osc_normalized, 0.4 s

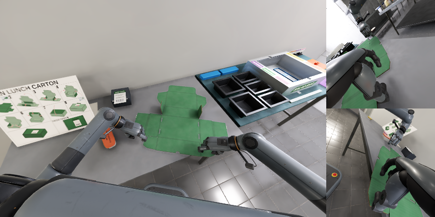R 354 -186 823, 3 18 -98, 9 98 18, 27, tips 17 16 108, 27 76 108, 6 44 75, -13 40 66. L 372 182 825, -1 -17 -99, 1 99 -17, 27, tips 17 -16 108, 27 -76 109, 6 -44 75, -13 -41 67. Base. Head 8 52. Camera 122 11 1446, 61 9 -79, 14 -99 0

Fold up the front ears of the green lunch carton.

[0.001, -0.003, -0.002, -0.013, 0.004, -0.006, 0.43, 0.000, 0.000, 0.000, 0.000, 0.000, 0.000, 0.000, 0.000, 0.000, 0.000, 0.000, 0.000, 0.000, 0.000, 0.000, 0.000, 0.000, 0.000, 0.43, 0.000, 0.000, 0.000, 0.000, 0.000, 0.000, 0.000, 0.000, 0.000, 0.000, 0.000, 0.000, 0.000, 0.000, 0.000, 0.000, 0.000]
